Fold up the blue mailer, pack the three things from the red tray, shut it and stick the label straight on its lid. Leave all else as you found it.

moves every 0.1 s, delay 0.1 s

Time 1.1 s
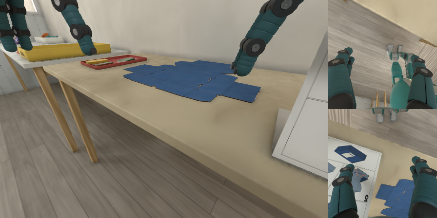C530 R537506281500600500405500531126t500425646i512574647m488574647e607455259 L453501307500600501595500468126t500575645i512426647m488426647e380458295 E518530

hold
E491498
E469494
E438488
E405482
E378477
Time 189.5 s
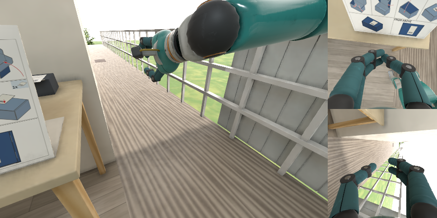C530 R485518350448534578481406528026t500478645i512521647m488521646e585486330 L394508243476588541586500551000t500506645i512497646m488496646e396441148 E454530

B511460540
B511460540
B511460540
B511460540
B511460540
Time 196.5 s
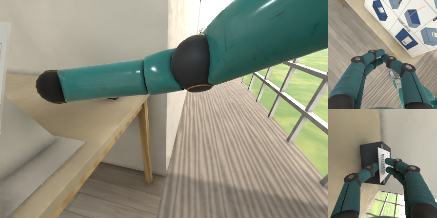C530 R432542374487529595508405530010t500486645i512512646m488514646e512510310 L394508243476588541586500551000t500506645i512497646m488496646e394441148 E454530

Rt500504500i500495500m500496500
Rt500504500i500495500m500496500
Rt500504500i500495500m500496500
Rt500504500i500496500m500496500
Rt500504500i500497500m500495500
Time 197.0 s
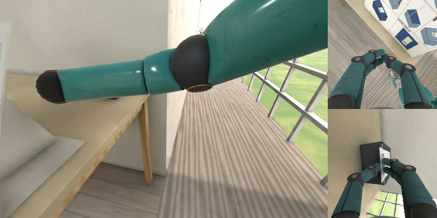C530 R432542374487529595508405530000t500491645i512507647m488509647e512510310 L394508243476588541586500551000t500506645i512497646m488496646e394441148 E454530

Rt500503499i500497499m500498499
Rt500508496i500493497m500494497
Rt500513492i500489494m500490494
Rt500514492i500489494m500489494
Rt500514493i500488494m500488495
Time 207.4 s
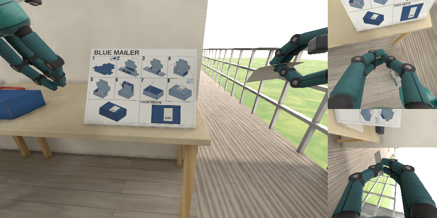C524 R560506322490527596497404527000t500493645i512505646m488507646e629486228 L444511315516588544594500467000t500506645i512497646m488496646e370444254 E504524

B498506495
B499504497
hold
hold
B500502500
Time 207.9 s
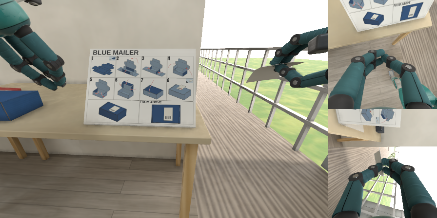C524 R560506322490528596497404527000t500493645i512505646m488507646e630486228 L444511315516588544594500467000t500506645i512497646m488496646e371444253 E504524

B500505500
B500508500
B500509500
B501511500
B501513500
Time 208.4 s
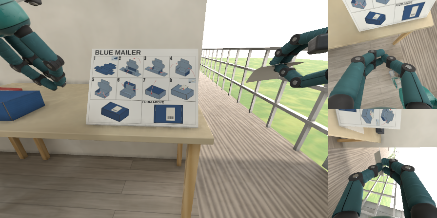C524 R560506322490528596497404527000t500493645i512505646m488507646e629486229 L444511315516588544594500467000t500506645i512497646m488496646e370444254 E504524

B501516500
B500518499
B500519500
B501521500
B501523500
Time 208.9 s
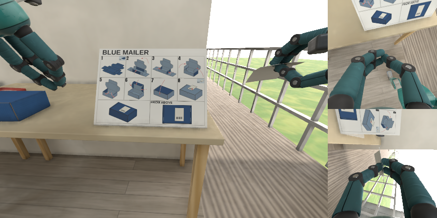C524 R560506322490527596497404527000t500493645i512505646m488507646e628486229 L444511315516588544594500467000t500506645i512497646m488496646e370444254 E504524

B501525500
B501526500
B501528500
B501530500
B501531500
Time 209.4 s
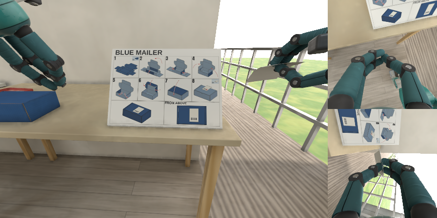C524 R560506322490527596497404527000t500493645i512505646m488507646e628486229 L444511315516588544594500467000t500506645i512497646m488496646e369444254 E504524

B502532500
B502533500
B501535500
B501537500
B501538500
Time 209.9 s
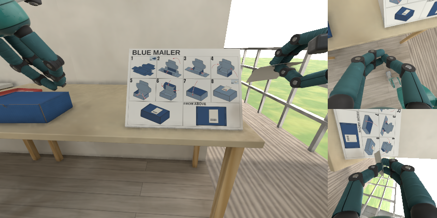C524 R560506322490528596497404527000t500493645i512505646m488507646e627486228 L444511315516588544594500467000t500506645i512497646m488496646e369444254 E504524

B502538500
B502538500
B502539500
B501540500
B501541500
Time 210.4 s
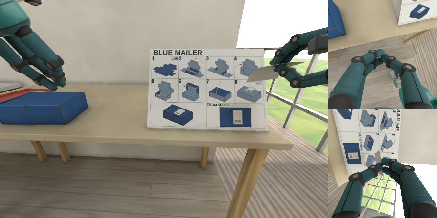C524 R560506322490528596497404527000t500493645i512505646m488507646e627486228 L444511315516588544594500467000t500506645i512497646m488496646e368444254 E504524

B502541500
B502541500
B502540500
B501540500
B501540500
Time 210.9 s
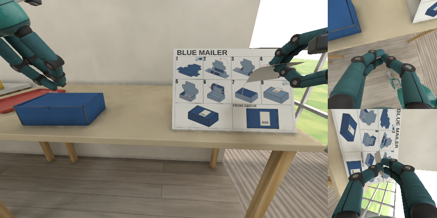C524 R560506322490528596497404527000t500493645i512505646m488507646e627486228 L444511315516588544594500467000t500506645i512497646m488496646e369444254 E504524

B501540500
B502540500
B502540500
B502539500
Rm500489495 B501538500
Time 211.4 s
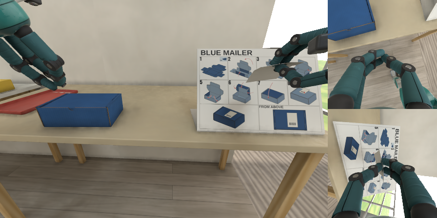C524 R560506322490528596497404527000t500493645i512505646m488507646e627486229 L444511315516588544594500467000t500506645i512497646m488496646e369444254 E504524

B501537500
B501537500
B502535500
B502534500
B501533500
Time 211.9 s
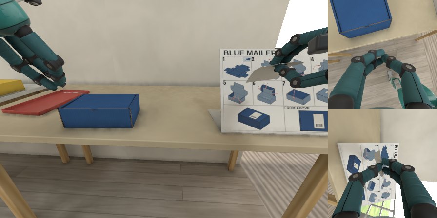C524 R560506322490528596497404527000t500493645i512505646m488507646e628486229 L444511315516588544594500467000t500506645i512497646m488496646e369444254 E504524

B501532500
B501530500
B501529500
B501527500
B501526500
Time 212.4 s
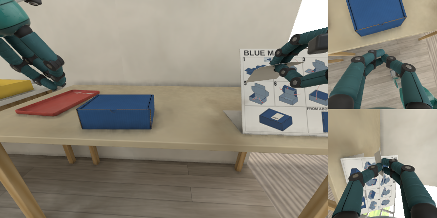C524 R560506322490528596497404527000t500493645i512505646m488507646e628486228 L444511315516588544594500467000t500506645i512497646m488496646e370444254 E504524

B501524500
B501522500
B501520500
B501518500
B501516500
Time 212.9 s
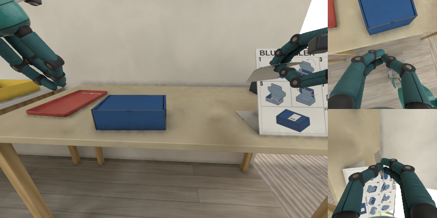C524 R560506322490528596497404527000t500493645i512505646m488507646e629486228 L444511315516588544594500467000t500506645i512497646m488496646e370444254 E504524

B501514500
B500512500
B500510500
B500508500
B500506500
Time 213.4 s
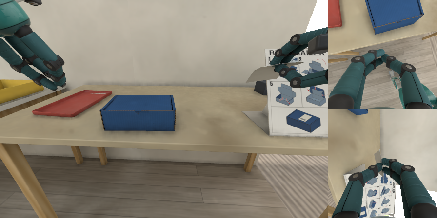C524 R560506322490528596497404527000t500493645i512505646m488507646e629486228 L444511315516588544594500467000t500506645i512497646m488496646e371444254 E504524

B500504500
B501502500
B509503500
B522507500
B536513499
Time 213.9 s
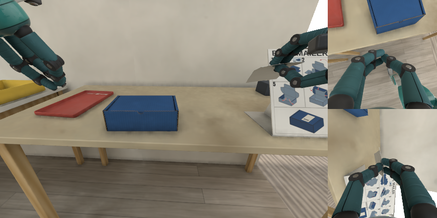C524 R560506322490527596497404527000t500493645i512505646m488507646e629486231 L444510315516588545594500467000t500506645i512497646m488496646e370444256 E504524

B547517499
B551519500
B547518500
B538514500
B524509500
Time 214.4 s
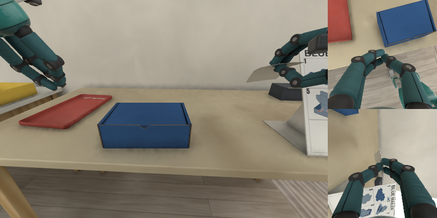C524 R560506322490528596497404528000t500493645i512505646m488507646e629486229 L444511315516588544594500467000t500506645i512497646m488496646e371443255 E504524

B509503500
hold
hold
hold
hold
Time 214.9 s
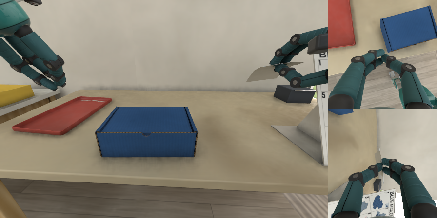C524 R560506322490527596497404527000t500493645i512505646m488507646e629486229 L444510315516588545594500467000t500506645i512497646m488496646e371444254 E504524

hold
hold
hold
hold
hold
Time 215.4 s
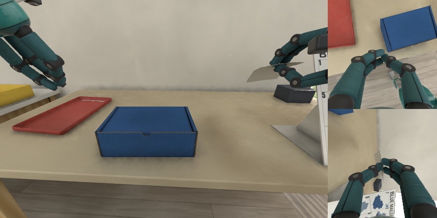C524 R560506322490527596497404527000t500493645i512505646m488507646e629486228 L444511315516588544594500467000t500506645i512497646m488496646e371444254 E504524

R475505503499498502500 L502500510497499501500
R450509506499495503500 L505499518493498502500
R439511508498494504500e466536541 L506499523492498503500
R439510508498494504500e463530539 L506499523492498503500
R439511507498494504500e459527536 L506498522492498503500
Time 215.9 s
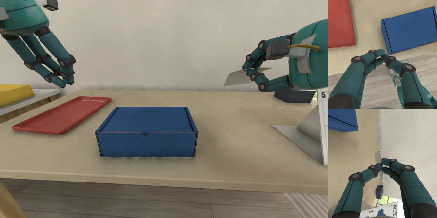C524 R539509324483529594500404529000t500493645i512505646m488507646e616500244 L446510322512592536595500469000t500506645i512497646m488496646e378443263 E504524

R440511506498494504500e457525532 L506499521492498502500
R440510506499494504500e456522529 L506499521492498502500
R440511507498494504500e455519526 L506499522492498503500
R440510507498495504500e454515522 L506498523493498503500
R442511506498495504500e455512518 L508499522493498503500
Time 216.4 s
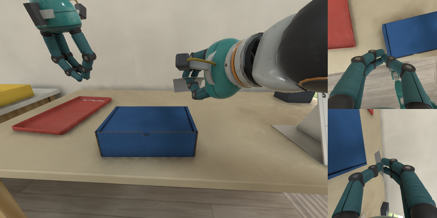C524 R507515328471530591504406532000t500493645i512505646m488507646e592511260 L449510334507597521596499473000t500506645i512497646m488496646e390444274 E504524

R453515505498495504500e465511511 L513505522494499502500
R467520504498496503500e475511505 L520511524496499502500
R483520503498498501500 L524513522498499501500
R495517502498499501500 L525513518
R500516499497499501500 L524514514
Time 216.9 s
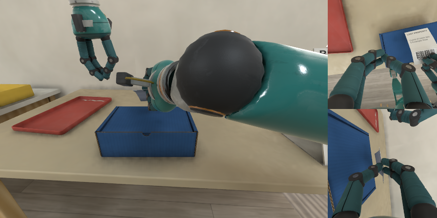C524 R488524331465532588507407536000t500493645i512505646m488507646e580516262 L458514345503599513597500475000t500506645i512497646m488496646e406449285 E504524

R501515498495500500500 L522514511
R500511497494500500500 L521513507
R500508496494500500500 L519512504
R500508495493500500500 L519512503
R500508495493500500500 L519512503
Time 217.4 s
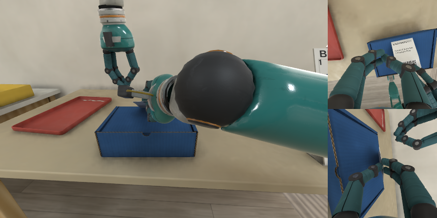C524 R488531329464540585507411545000t500493645i512505646m488507646e580517261 L469521350503599513597500475000t500506645i512497646m488496646e417454289 E504524

R500507496492500500500 L518511502
R500507496492500500500 L517511501
R500507496492500500500e500493505 L516511502
R500507496492500499500e500493505 L515510502
R501504498494500499500 L509506501
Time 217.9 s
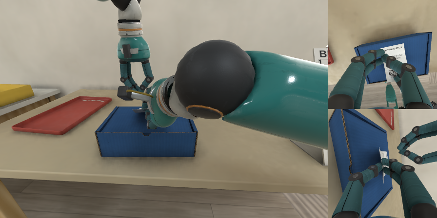C524 R488535327464551578507418557000t500493645i512505646m488507646e580515263 L479527351503599513597500475000t500506645i512497646m488496646e426458292 E504524

hold
hold
L500500500
L501500500
L506503496496500501500
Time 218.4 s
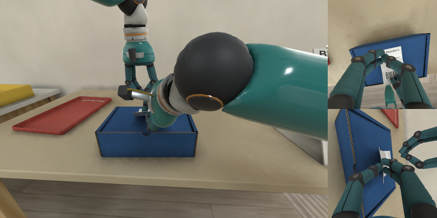C524 R488536326464555576507421560000t500493645i512505646m488507646e580515263 L481528351503599513597500475000t500506645i512497646m488496646e426458292 E504524

R500500501500501500500 L510505492493501502500
L512507490491501503500
R499500501499501500500 L511507491492500502500
R499501501494501500500 L507508493495500501500
R500501502487500500500 L502508496
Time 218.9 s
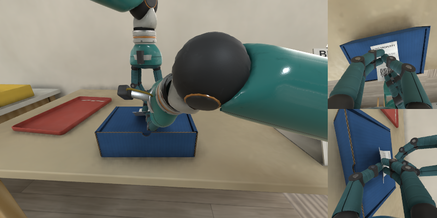C524 R488536326466556575508422562000t500493645i512505646m488507646e578515264 L486532347500600501597500474000t500506645i512497646m488496646e435462293 E504524

R500501502484500500500 L500508498
R500502502483500500500 L500508498
R499503502484500501500 L500509498
R499501502485500500500e494487510 L500509499
R499501501490500500500 L500508499
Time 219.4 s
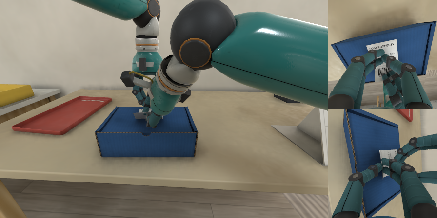C524 R488538327465575557508442581000t500493645i512505646m488507646e576508269 L486536345500600500597500474000t500506645i512497646m488496646e435464293 E504524

L499507499
L499507499
R501500500 L499507500
L499508500t500497499i500503499m500502499
L499510500t500492496i500506497m500506497
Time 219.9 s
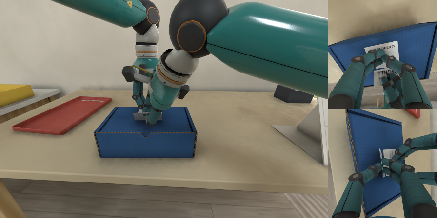C524 R488538328465578552508447584000t500493645i512505646m488507646e575507270 L486539345500600501597500474000t500505645i512497646m488496646e434465293 E504524

L499511500t500489494i500509496m500508496
Lt500490495
hold
hold
Rt500506497i500494497m500494497
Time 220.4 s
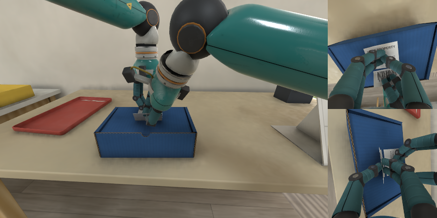C524 R488538328465578552508447585000t500493645i512505646m488507646e575508270 L486539346501600501597500474000t500504643i512498645m488497645e434466293 E504524

Rt500499500i500499500m500499500
Rt500498500i500502500m500502500
Rt500497500i500503500m500503500
Rt500497500i500504500m500504500
Rt500492500i500510500m500508500
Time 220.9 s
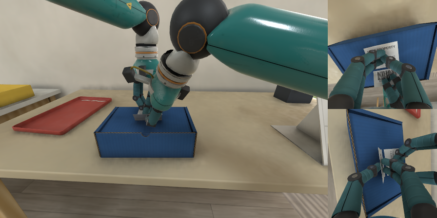C524 R488538328465578552508447585000t500490645i512507646m488509646e575508270 L486539346501600501597500474000t500504643i512498645m488497645e434466293 E504524

Rt500488500i500512500m500509500
Rt500488499
Rt500491499
Rt500494499m500502500
R499499497t500496500
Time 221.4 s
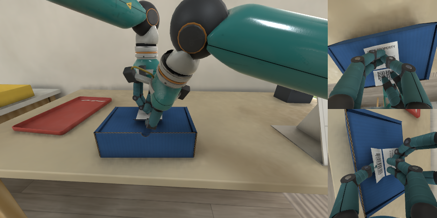C524 R488538328466578552508447584024t500478645i512519646m488518646e575507270 L486539345501600501597500474000t500504643i512498645m488497645e434466293 E504524

R499499494
R499499493
Rt500498501
Rt500498501
hold
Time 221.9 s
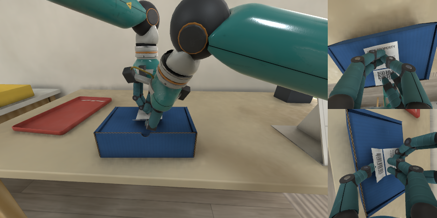C524 R488538327466578553508447584024t500478645i512519646m488519646e576508270 L486539345501600501597500474000t500504643i512498645m488497645e434465293 E504524

hold
Rt500499500 L499511500
Rt500503500 L499512500
R500501500
R500501498t500503500
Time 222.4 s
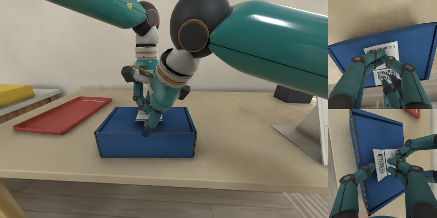C524 R488538326465578552508447584024t500478646i512519646m488519646e576508270 L486540346501600502597500474000t500504643i512498645m488497645e434466293 E504524

R500500497
R500500498
R500500498
R500500497
hold
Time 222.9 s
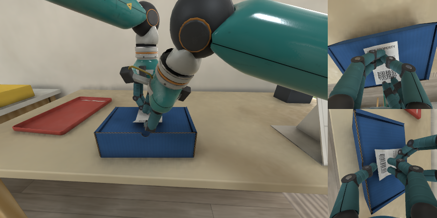C524 R488538324465578552508447584022t500480646i512519646m488519646e576509269 L486540346501600501597500474000t500504643i512498645m488497645e434466293 E504524

hold
hold
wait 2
R500501503
hold
hold
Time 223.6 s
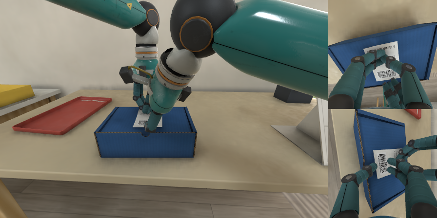C524 R488538324465578552508447584022t500480646i512519646m488519646e576509269 L486539346501600502597500474000t500504643i512498645m488497645e434466293 E504524

R500500501
hold
R500500500
R501498490501500499500
R501497478504500498500
R501500470508500495500
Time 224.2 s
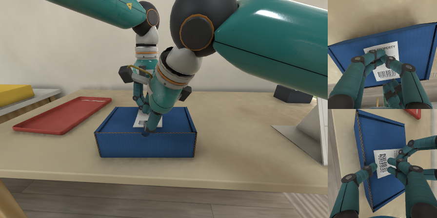C524 R488537320466577553507446584022t500480646i512519646m488519646e577510268 L486539346501600502597500474000t500504643i512498645m488497645e434466293 E504524

R501506466512500493500
R502510466513501492500e498511493
R503513469513501493500e497511493
R504521481509500495500
R505530493 L498511500
